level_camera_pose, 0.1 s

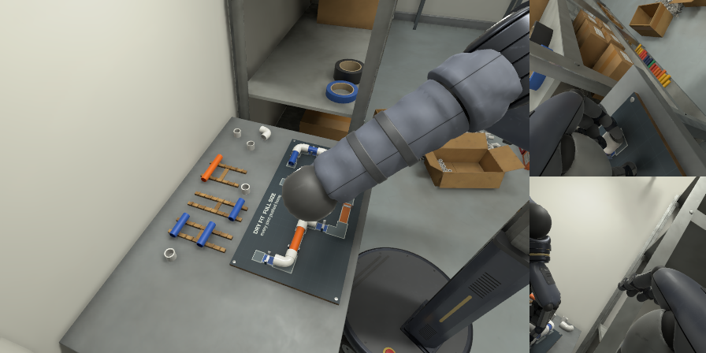R 468 548 735, -86 50 11, -50 -87 6, 96, tips 15 -12 123, 21 106 124, 4 106 125, -13 107 122, -28 104 102. L 274 668 671, -23 97 9, -38 0 -93, 17, tips 15 -24 124, 15 -69 125, 6 -43 74, -10 -40 66, -21 -39 59. Camera 700, -1 73 68, 100 1 0
R617637434414550511450413506096t500500500i500500500m500500500r500500500l500500500 L568667418477597509462500407017t500500500i500500500m500500500r500500500l500500500

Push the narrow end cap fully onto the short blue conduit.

R616637434414550511450414506096 L565667419476597509464500407019i496497500
